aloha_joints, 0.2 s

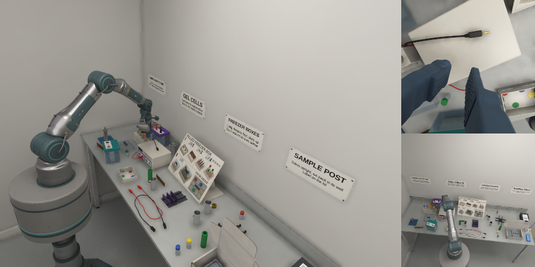R joints -22 46 83 -1 44 -119, 650 252 1076, 11 4 -99, -61 -79 -10, 25. Torso joints 348. Base. Camera -20 -1203 1920, 55 70 -45, 81 -58 8
[-0.391, 0.799, 1.449, -0.013, 0.772, -2.080, 0.28, 0.348, 0.000, 0.000, 0.000]

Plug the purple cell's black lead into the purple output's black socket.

[-0.381, 0.849, 1.354, -0.007, 0.878, -1.945, 0.28, 0.348, 0.000, 0.000, 0.000]
